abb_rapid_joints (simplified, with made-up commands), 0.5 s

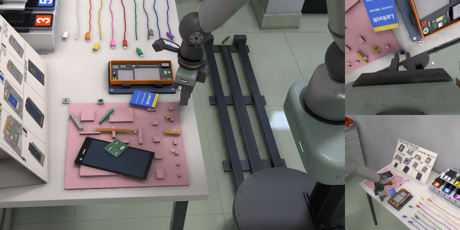R joints -3 19 -5 124 3 37 18, 444 -10 21, 0 0 -100, -37 -93 0, 18. Torso joints 414. Camera 645 898 918, -13 -68 -72, -99 10 8
MoveAbsJ [-2.9,18.5,-4.8,124.3,2.6,37.1,18.0], v10, fine, tool0;
g_MoveTo 18.5;
Set_torso [414.5];

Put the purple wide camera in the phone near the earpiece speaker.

MoveAbsJ [-2.8,19.8,-4.7,124.7,2.8,35.5,17.8], v30, fine, tool0;
